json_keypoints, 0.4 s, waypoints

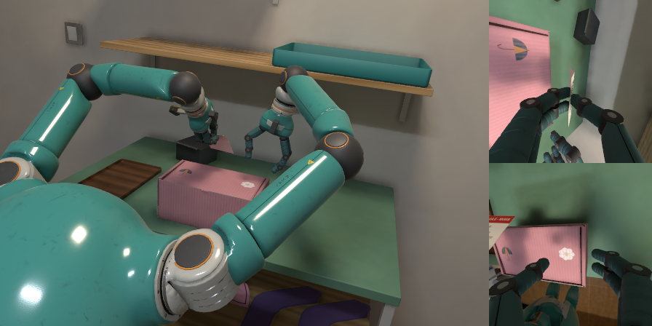R 579 -112 196, -2 24 -97, 18 -95 -24, 64, tips 0 -41 146, 12 40 147, -12 40 147. L 551 34 243, 74 10 -67, 66 10 74, 0, tips 0 6 145, 12 -5 146, -12 -6 146. Base. Camera -338 -497 595, 83 40 -38, 46 -88 9
{"right": {"points": [581.3, -141.5, 312.5, 571.3, -72.5, 206.3, 586.2, -152.4, 186.0], "thumb": [0.0, -41.0, 145.6], "index": [11.5, 39.5, 146.6], "middle": [-11.5, 40.3, 147.1]}, "left": {"points": [462.6, 21.7, 323.8, 557.5, 35.2, 250.9, 544.2, 33.1, 236.0], "thumb": [0.0, 6.4, 145.2], "index": [11.5, -5.3, 146.1], "middle": [-11.5, -6.3, 145.8]}, "base": [0.0, 0.0, 0.000]}

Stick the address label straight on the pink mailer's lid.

{"right": {"points": [581.2, -141.5, 312.5, 571.3, -72.2, 206.3, 586.2, -152.4, 185.9], "thumb": [0.0, -40.8, 145.6], "index": [11.5, 39.9, 146.7], "middle": [-11.5, 40.5, 147.0]}, "left": {"points": [432.3, -13.6, 312.4, 526.7, 2.4, 239.4, 513.6, 0.0, 224.6], "thumb": [0.0, -9.8, 136.5], "index": [11.5, 7.0, 140.5], "middle": [-11.5, 4.0, 141.4]}, "base": [0.0, -0.1, 0.000]}
